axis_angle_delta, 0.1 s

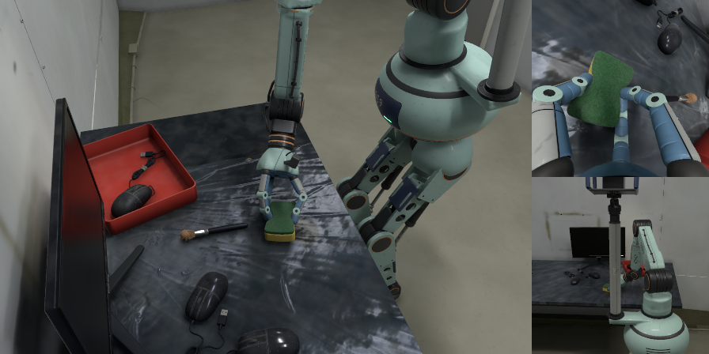R 461 285 777, 33 69 -65, 90 -43 0, 29, tips 0 -51 147, 6 4 145, -6 6 146. Camera 632 981 1544, -17 -72 -67, -97 24 -2

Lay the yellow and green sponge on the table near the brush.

position: -0.1 -0.2 0.7; rotation: -0.29 -0.95 -0.08 0.1; gripper: 1.4; thumb: 0.0 0.6 -0.1; index: -0.2 -0.2 -0.2; middle: 0.2 -0.4 -0.2
